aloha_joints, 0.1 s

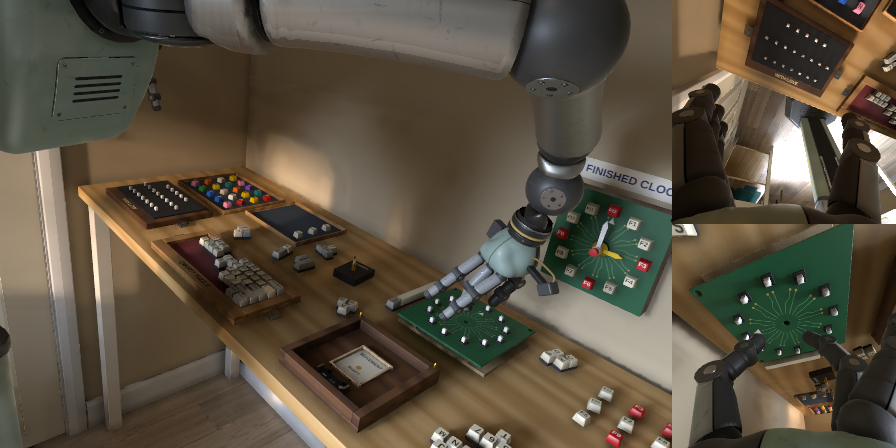R joints 97 78 -123 84 -55 17 -48, 468 -526 896, 12 25 -96, -83 55 4, 40, tips 0 -29 145, 23 102 129, 0 28 147, -23 103 129. L joints -36 138 27 117 -55 24 -120, 476 319 1083, 0 0 -100, 0 -100 0, 126, tips 0 76 145, 23 -74 147, 0 -74 147, -23 -74 147. Torso joints 809. Base. Camera -318 -627 1317, 82 41 -39, 49 -86 12
[-0.636, 2.404, 0.466, 2.036, -0.960, 0.415, -2.086, 1.00, 0.000, 0.076, 0.145, 0.023, -0.074, 0.147, 0.000, -0.074, 0.147, -0.023, -0.074, 0.147, 1.685, 1.360, -2.141, 1.469, -0.959, 0.303, -0.833, 0.32, 0.000, -0.029, 0.145, 0.023, 0.102, 0.129, 0.000, 0.028, 0.147, -0.023, 0.103, 0.129, 0.809, 0.000, 0.000, 0.000]

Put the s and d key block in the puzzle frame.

[-0.637, 2.405, 0.466, 2.035, -0.960, 0.415, -2.087, 1.00, 0.000, 0.076, 0.145, 0.023, -0.074, 0.147, 0.000, -0.074, 0.147, -0.023, -0.074, 0.147, 1.636, 1.319, -2.143, 1.239, -0.943, 0.445, -0.953, 0.31, 0.000, -0.030, 0.145, 0.023, 0.102, 0.129, 0.000, 0.028, 0.147, -0.023, 0.102, 0.129, 0.809, 0.000, 0.000, 0.000]
